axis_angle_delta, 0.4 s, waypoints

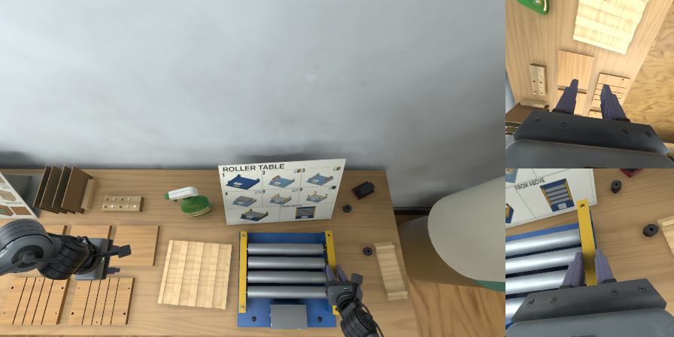R 200 -276 99, 64 0 -77, 0 -100 0, 23. L 229 391 263, 0 1 -100, -100 0 0, 43. Base. Head 0 69. Camera 216 0 1010, 36 0 -93, 0 -100 0

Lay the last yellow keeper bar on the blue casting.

right position: 0.0 0.0 -0.6; gripper: 1.2
left position: 0.0 0.0 -0.1
base: 0.0 0.1 0.0
